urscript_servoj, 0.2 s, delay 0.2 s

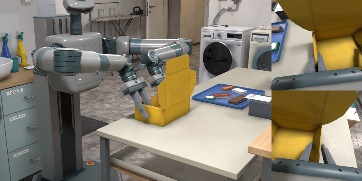R joints 102 32 -103 130 58 -85 102, 590 -108 38, 57 -1 -82, 0 -100 0, 40. L joints 91 34 -92 131 -126 93 -84, 588 111 26, 57 0 -82, -1 -100 -1, 9. Torso joints 531. Base. Camera 1412 -1330 570, -57 78 -28, 81 59 0
servoj([1.7728, 0.5559, -1.7932, 2.2708, 1.0180, -1.4838, 1.7832]) # right
rq_move(176) # right
servoj([1.5830, 0.5848, -1.6069, 2.2786, -2.1906, 1.6174, -1.4629]) # left
rq_move(237) # left
set_torso([0.531])
set_base([0.000, 0.000, 0.0000])

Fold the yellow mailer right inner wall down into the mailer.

servoj([1.7646, 0.5722, -1.7997, 2.2752, 1.0045, -1.4771, 1.7754]) # right
rq_move(255) # right
servoj([1.5838, 0.5855, -1.6075, 2.2800, -2.1905, 1.6206, -1.4631]) # left
rq_move(254) # left
set_base([0.000, 0.000, 0.0004])
